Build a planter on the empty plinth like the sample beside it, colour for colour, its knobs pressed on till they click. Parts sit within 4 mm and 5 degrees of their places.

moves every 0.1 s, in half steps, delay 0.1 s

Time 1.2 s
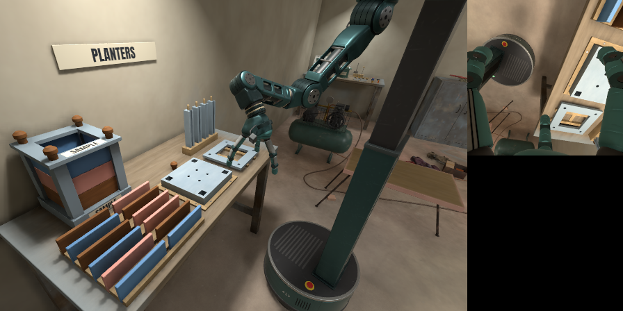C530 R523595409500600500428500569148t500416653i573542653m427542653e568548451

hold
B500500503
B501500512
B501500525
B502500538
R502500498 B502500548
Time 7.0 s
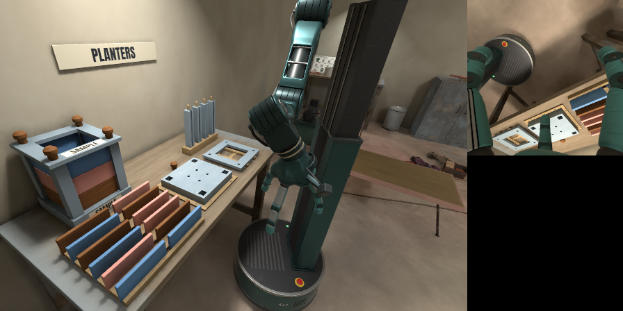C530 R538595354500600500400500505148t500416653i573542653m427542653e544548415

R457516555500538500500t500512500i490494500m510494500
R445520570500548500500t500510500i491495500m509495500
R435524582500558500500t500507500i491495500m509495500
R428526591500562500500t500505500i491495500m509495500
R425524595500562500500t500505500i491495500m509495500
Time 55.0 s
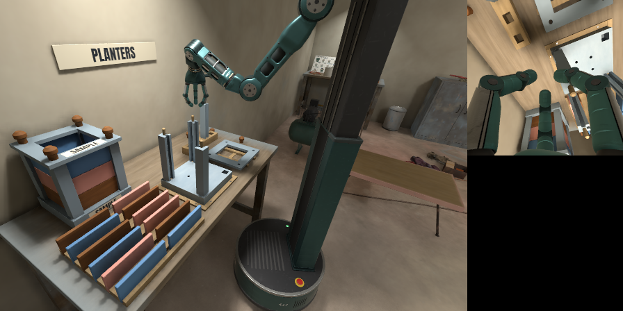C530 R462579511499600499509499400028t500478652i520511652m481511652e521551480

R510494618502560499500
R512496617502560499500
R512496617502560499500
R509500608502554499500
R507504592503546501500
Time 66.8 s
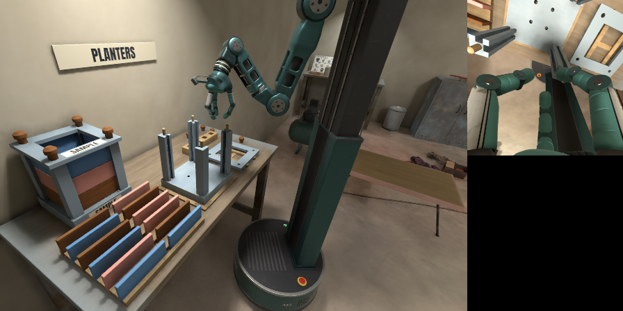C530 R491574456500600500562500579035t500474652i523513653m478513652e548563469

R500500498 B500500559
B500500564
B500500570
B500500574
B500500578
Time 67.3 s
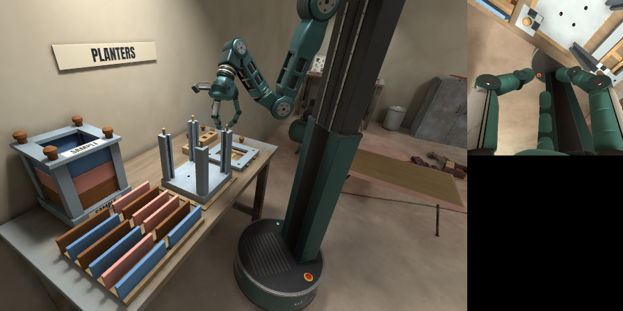C530 R497574433500600500541500591035t500474652i523513653m478513652e549563460

B500500579
B500500580
B500500580
B500500578
B500500576
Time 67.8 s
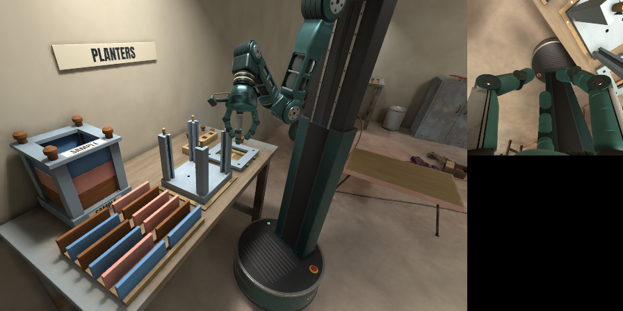C530 R511574408500600500511500599035t500474652i523513652m478513652e553563450

B500500573
B500500568
B500500562
B500500556
B500500548
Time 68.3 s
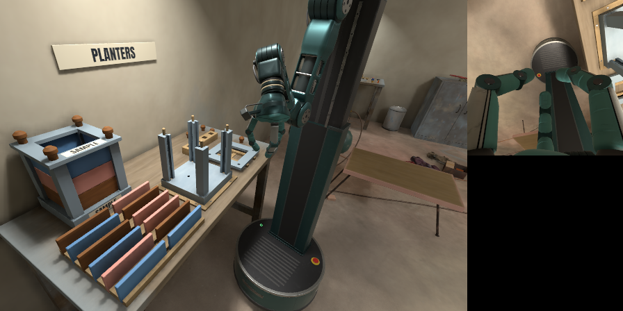C530 R530574390500600500485500599035t500474652i523513652m478513652e560563441

B500500541
B500500532
B500500523
R499500502 B500500514
hold
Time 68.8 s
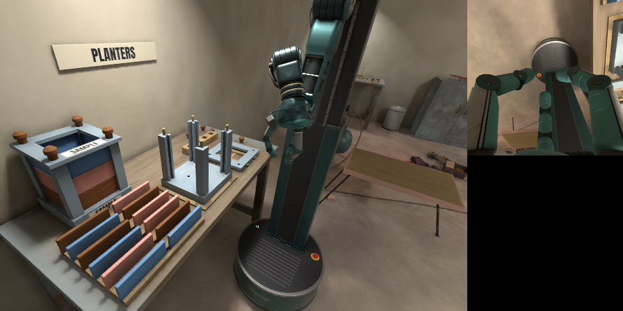C530 R541574384500600500473500596035t500474652i523513652m478513652e564563438

B505500500
B513500499
B522500499
B530500500
B538500500
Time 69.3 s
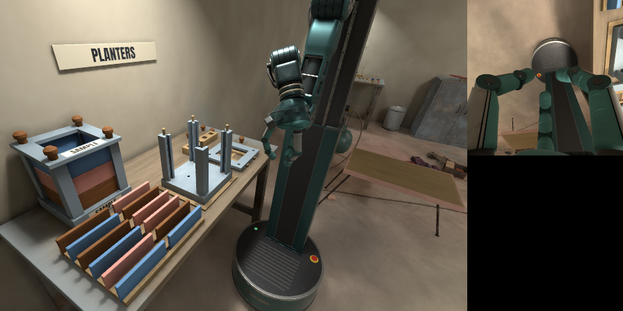C530 R537574379500600500472500596035t500474652i523513652m478513652e561563433

B544500500
B550500500
B556500500
B562500500
B565500500
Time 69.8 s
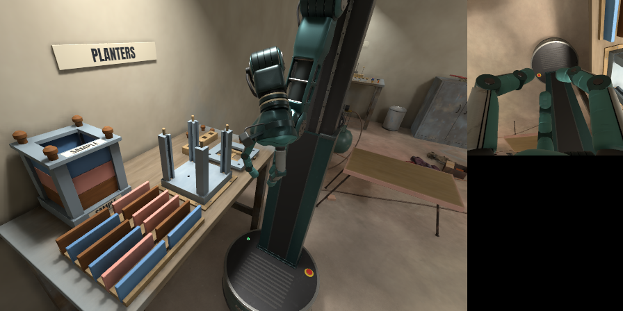C530 R522574356500600500472500596035t500474652i523513652m478513652e548563412

B567500500
B568500500
B569500500
B569500500
B567500500
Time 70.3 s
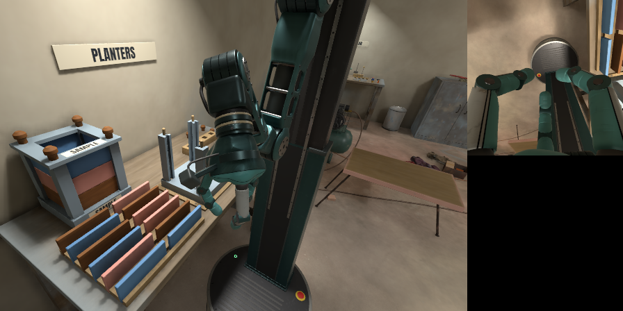C530 R502574324500600500472500596035t500474652i523513652m478513652e527563381

B564500500
B561500500
B556500500
B550500500
R502498504 B544500500
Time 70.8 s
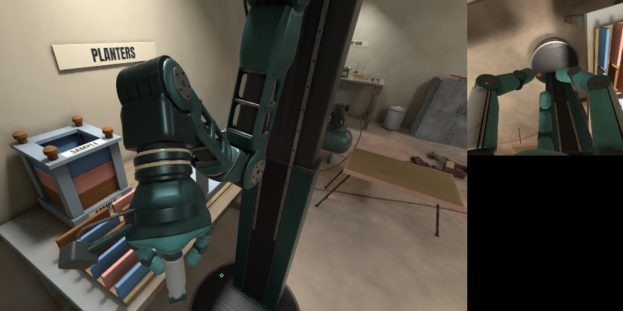C530 R483575295500600501472500596035t500474652i523513652m478513652e508563352

B537500500
B529500500
B521500500
B513500500
B505500499
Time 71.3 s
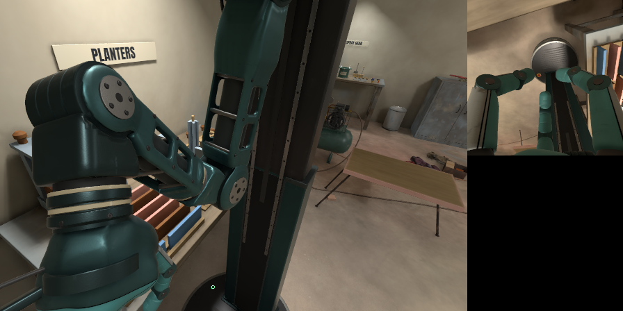C530 R473575281501600501472500596035t500474652i523513652m478513652e498563336

B499500495
B498500487
B498500478
B498500470
B497500463
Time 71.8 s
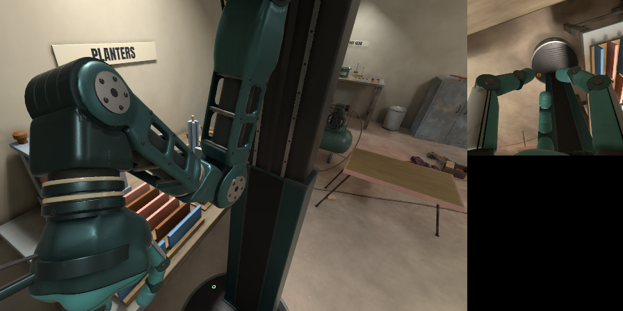C530 R470574284500600500477500597035t500474652i523513652m478513652e496563336

R497500500 B496500456
B496500448
B495500442
B494500436
B494500432
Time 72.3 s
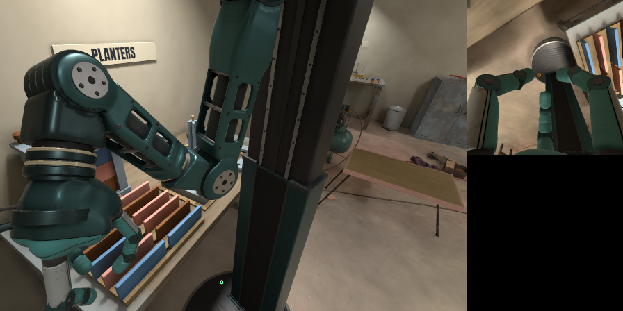C530 R457574297500600500496500600035t500474652i523513652m478513652e493563343

B494500427
R498502499500502500500 B494500424
B494500421
B493500419
B493500417
